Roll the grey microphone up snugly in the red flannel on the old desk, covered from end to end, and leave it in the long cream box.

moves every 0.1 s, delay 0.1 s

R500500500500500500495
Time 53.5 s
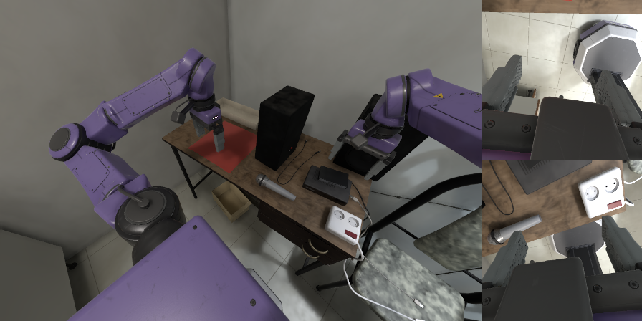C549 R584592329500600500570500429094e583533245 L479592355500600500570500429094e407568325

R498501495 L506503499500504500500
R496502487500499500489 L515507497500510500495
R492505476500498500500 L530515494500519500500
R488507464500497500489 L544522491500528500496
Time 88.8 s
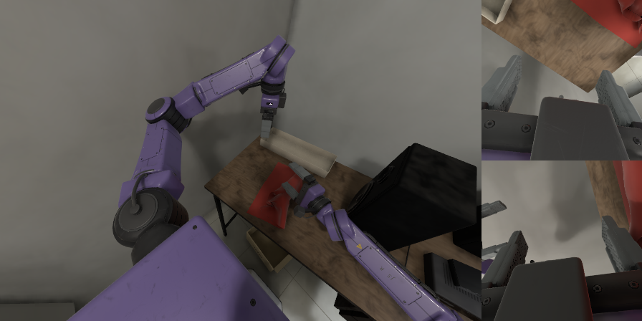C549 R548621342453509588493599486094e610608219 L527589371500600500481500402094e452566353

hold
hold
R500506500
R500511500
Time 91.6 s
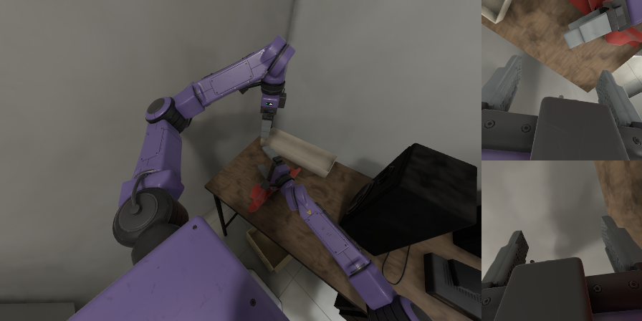C549 R527625369455506589490599488093e586615243 L527589371500600500481500402094e452566353

R512481491
R525482480
R537489470
R541496466
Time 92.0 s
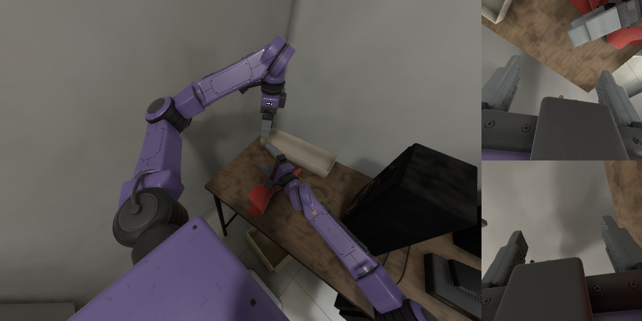C549 R533619364456505590490599490094e593614239 L527589371500600500481500402094e452566353

R533503472
R521507482
R510506491
hold
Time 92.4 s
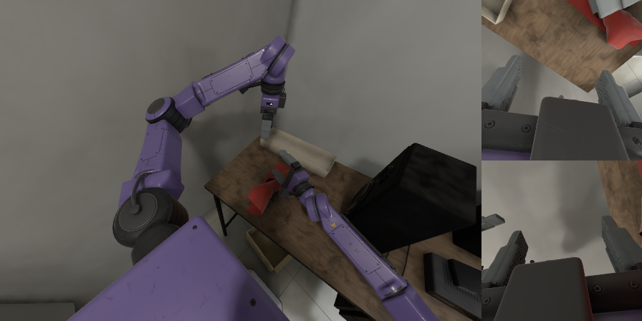C549 R541620357456505590489599490094e600613231 L527589371500600500481500402094e452566353

hold
hold
hold
R504507493499500500500
R508513487
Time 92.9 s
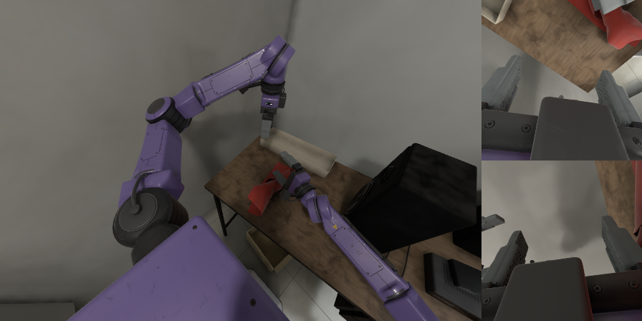C549 R542621357456505590489599490094e600614230 L527589371500600500481500402094e452566353

R508517487
R505515492
R500510499
R497507505
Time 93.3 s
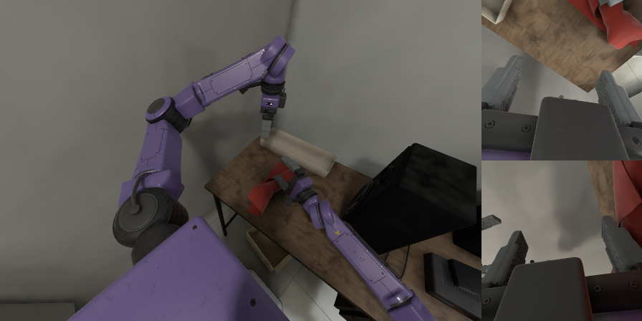C549 R544625353456505589489599489092e601615227 L527589371500600500481500402094e452566353

R493506511
R490506516
R488505519500501500500
R488505520
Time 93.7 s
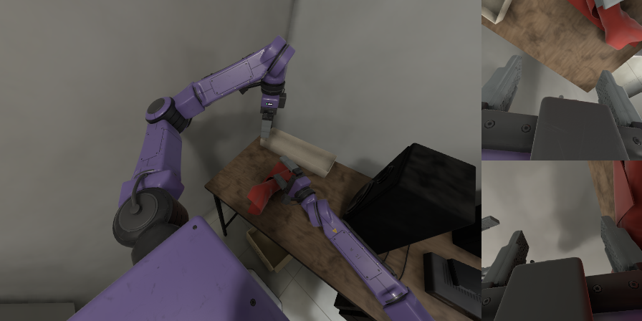C549 R542625357455505589489599490091e598615231 L527589371500600500481500402094e452566353

R488505520
R489505520500501500500
R489505520
R489505522501502500500
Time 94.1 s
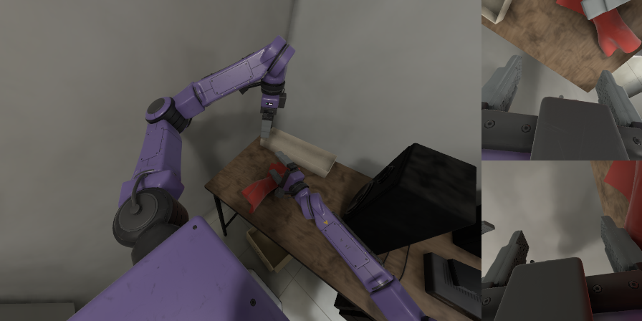C549 R538625363456504590489599490092e594615237 L527589371500600500481500402094e452566353

R489506522
R490505522
R491504521501501501500
R491504522501501501500
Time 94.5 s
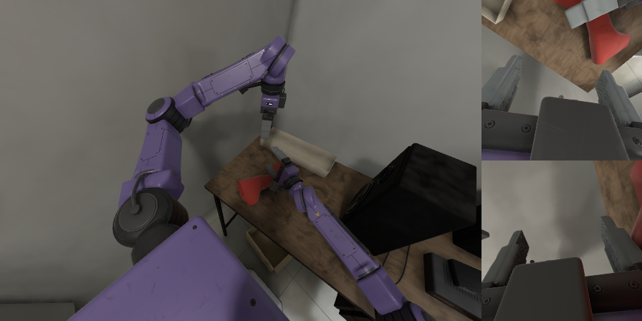C549 R535625369457504590489599491092e588614243 L527589371500600500481500402094e452566353

R491505523
R492505523501501501500
R493503522
R494503522502502501500
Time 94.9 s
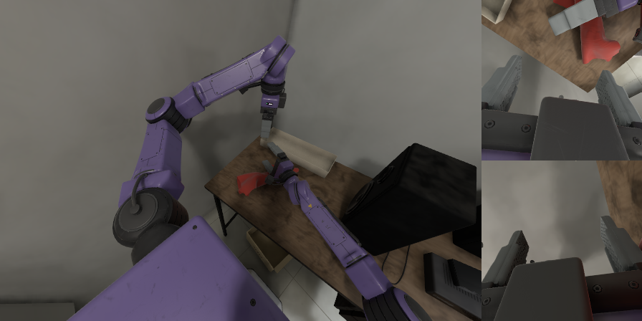C549 R532625376458503591489599491091e582612249 L527589371500600500481500402094e452566353

R494504520
R495503516
hold
hold
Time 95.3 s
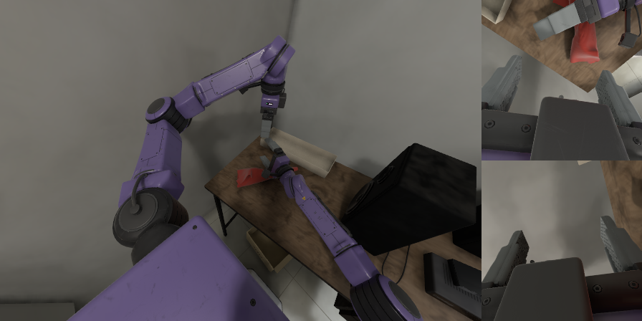C549 R531625382459503591488599492092e576610253 L527589371500600500481500402094e452566353

R500504503
hold
hold
hold
